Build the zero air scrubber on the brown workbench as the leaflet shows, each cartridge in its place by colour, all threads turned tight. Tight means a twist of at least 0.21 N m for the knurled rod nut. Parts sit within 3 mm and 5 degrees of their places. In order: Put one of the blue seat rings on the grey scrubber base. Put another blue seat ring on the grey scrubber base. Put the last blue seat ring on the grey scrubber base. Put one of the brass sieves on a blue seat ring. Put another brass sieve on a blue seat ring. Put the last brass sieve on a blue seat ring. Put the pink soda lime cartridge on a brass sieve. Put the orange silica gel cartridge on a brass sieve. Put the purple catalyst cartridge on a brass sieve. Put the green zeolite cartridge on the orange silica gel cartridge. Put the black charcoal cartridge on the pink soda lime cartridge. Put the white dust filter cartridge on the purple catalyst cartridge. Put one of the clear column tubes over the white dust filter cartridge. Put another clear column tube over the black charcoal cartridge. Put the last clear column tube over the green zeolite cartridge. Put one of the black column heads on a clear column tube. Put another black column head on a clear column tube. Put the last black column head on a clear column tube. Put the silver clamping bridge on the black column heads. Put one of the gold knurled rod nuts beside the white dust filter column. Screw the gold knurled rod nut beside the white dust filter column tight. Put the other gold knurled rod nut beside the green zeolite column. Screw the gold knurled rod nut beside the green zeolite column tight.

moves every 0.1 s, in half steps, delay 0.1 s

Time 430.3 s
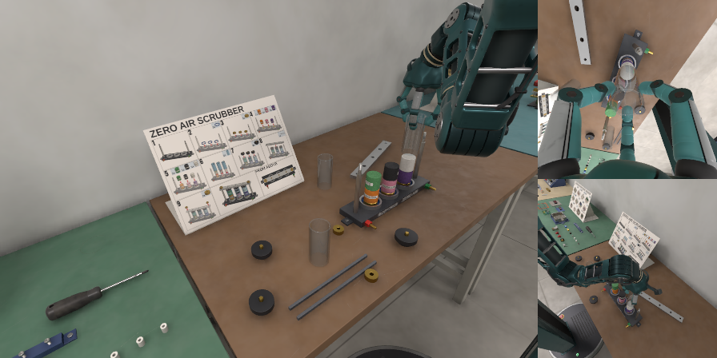C532 R594579434500600500543500410042t500470652i525514652m475515652e582556365

R499520498i487491494m513491495
R499526498i487491495m513491495
R500530500i487491495m513491495
R500542500i487491495m513491495
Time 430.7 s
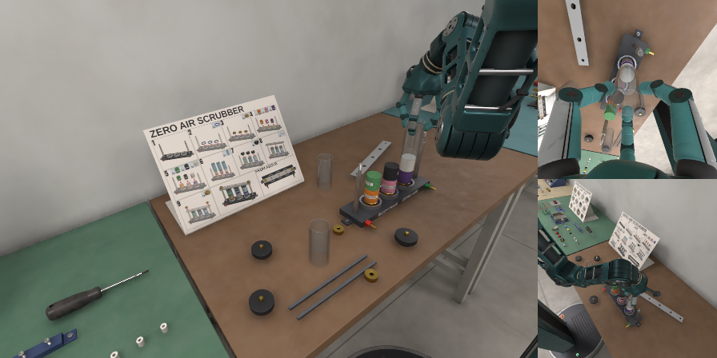C532 R594584434500600500544500410042t500470652i525514652m475515653e581557363

R500556500i487491494m513491494
R500566500i487491494m513491494
R500566500i487491494m513491494
R499554498i487491494m513491495
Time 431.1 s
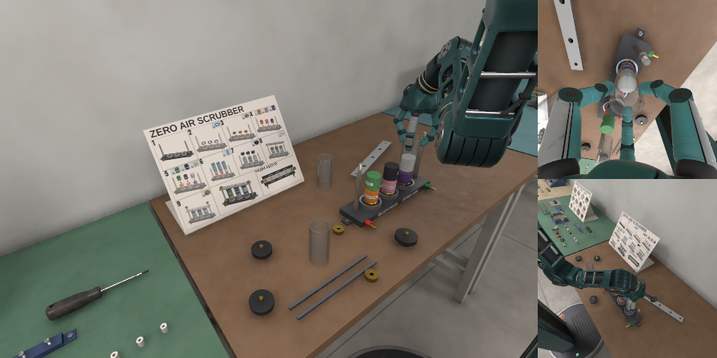C532 R594597434500600500543500410042t500470652i525514652m475515652e580558360

R500538500i487491494m513491495
R500528500i487491495m513491495
R499522498i487491495m513491495
R500512500i487491495m513490495
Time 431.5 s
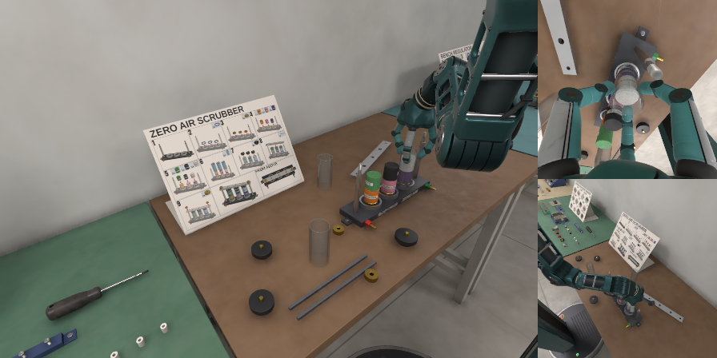C532 R594605434500600500543500410042t500470652i525514652m475515653e579558357

Ri487491494m513490494
Ri487491494m513490494
Ri487490494m513490494
Rt500509497i490493496m509493496
Rt500503499i497498499m503498499
Rt500499500i501500500m499500500
Rt500499500i501501500
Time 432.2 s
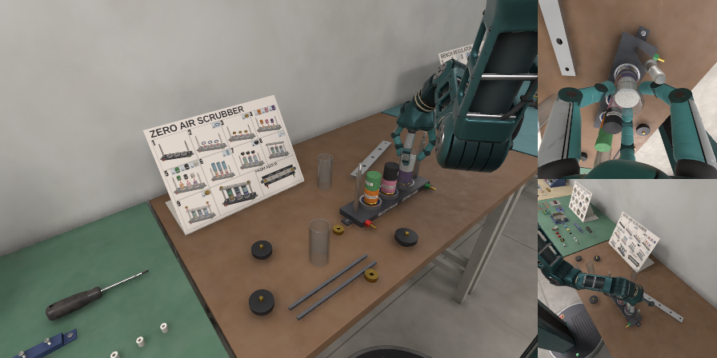C532 R594606434500600500543500410044t500469652i526515653m474515653e579558357

Rt500498500i501501500m499501500
Rt500498500i502501500m498501500
Rt500495500i505503500m494503500
Rt500496500m495503500
Rt500498500m497502500
hold
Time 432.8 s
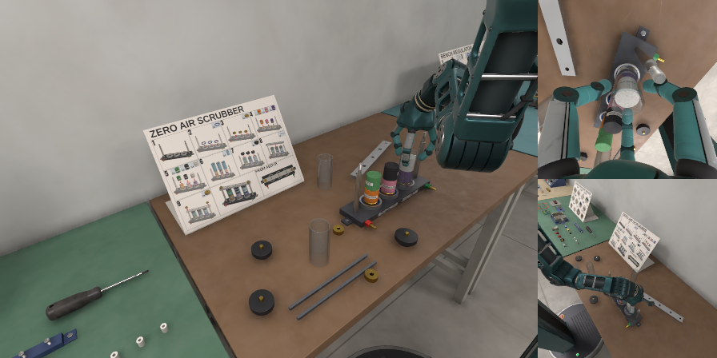C532 R594606434500600500543500410056t500463653i531518653m468518653e579558357

hold
hold
R500488500t500498500i501501500m499501500
R500474500
R500462500
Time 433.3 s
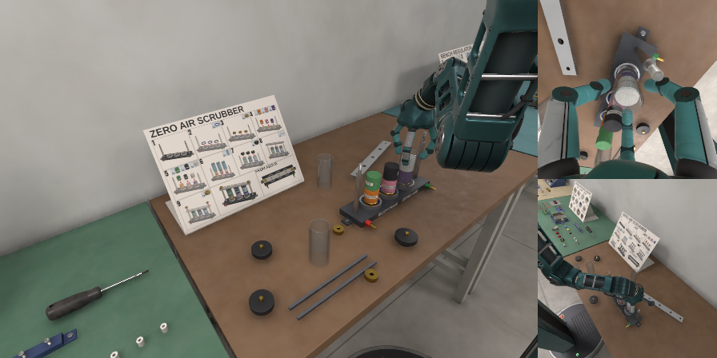C532 R594604434500600500543500410059t500462653i532519653m468519653e579558357

R496456500
R475460504500494500500
R453468509498486501500
R439480513498482501500
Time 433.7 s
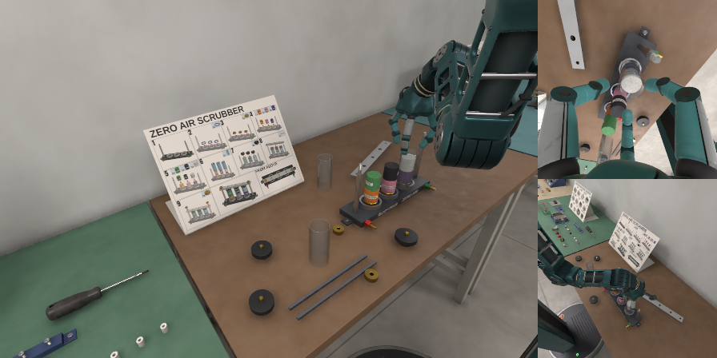C532 R591596435500600500546500411060t500461653i533519653m467519653e579558359

R436492515500482500500
R445498510500484500500
R453500509501486502500
R437500512501482502500
